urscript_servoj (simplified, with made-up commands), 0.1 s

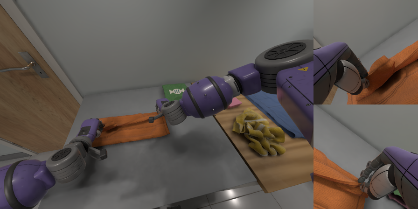R joints 121 35 -128 117 -160 66 -67, 526 -106 823, 19 0 -98, 98 0 19, 0, tips 16 45 121, 25 55 125, 4 54 124, -13 50 122. L joints 59 63 -69 131 -16 -65 87, 477 192 835, 44 0 -90, -90 1 -44, 0, tips 11 -45 122, 17 -57 125, 3 -56 125, -13 -49 121. Torso joints 402. Base. Head -11 47. Camera 174 -16 1282, 67 -14 -73, -20 -98 0
right: servoj([2.1148, 0.6162, -2.2322, 2.0349, -2.7995, 1.1448, -1.1612])
right: rq_move(255)
right: set_thumb([0.016, 0.045, 0.121])
right: set_index([0.025, 0.055, 0.125])
right: set_middle([0.004, 0.054, 0.124])
right: set_ring([-0.013, 0.050, 0.122])
left: servoj([1.0218, 1.0924, -1.2066, 2.2853, -0.2776, -1.1338, 1.5157])
left: rq_move(255)
left: set_thumb([0.011, -0.045, 0.122])
left: set_index([0.017, -0.057, 0.125])
left: set_middle([0.003, -0.056, 0.125])
left: set_ring([-0.013, -0.049, 0.121])
set_torso([0.402])
set_base([0.000, 0.000, 0.0000])
set_head([-0.1995, 0.8208])

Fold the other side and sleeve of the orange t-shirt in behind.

right: servoj([2.1076, 0.6089, -2.2296, 2.0044, -2.8057, 1.1291, -1.1657])
right: set_thumb([0.019, 0.067, 0.110])
right: set_index([0.020, 0.038, 0.117])
right: set_middle([0.005, 0.046, 0.120])
left: servoj([1.0190, 1.0755, -1.2021, 2.2519, -0.3004, -1.1123, 1.5261])
left: set_thumb([0.019, -0.069, 0.109])
left: set_index([0.019, -0.037, 0.117])
left: set_middle([0.005, -0.047, 0.121])
set_head([-0.1970, 0.8206])
